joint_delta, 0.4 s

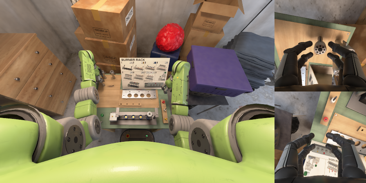R joints 8 -29 83 54 127 138 9, 455 -247 154, 0 0 -100, -35 94 0, 30, tips 18 -23 147, 18 23 146, -18 23 146, -18 -23 147. L joints 16 19 48 30 140 119 -49, 592 341 116, 0 0 -100, 99 13 0, 42, tips 18 29 147, 18 -29 147, -18 -29 147, -18 29 147. Torso joints 781. Base. Head 0 62. Camera 98 0 802, 47 0 -88, 0 -100 0

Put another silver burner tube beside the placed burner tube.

R500500500500500500500499i500500500m500500500r500500500 L500501484504510482510501i500500500m500500500r500500500 B500500500
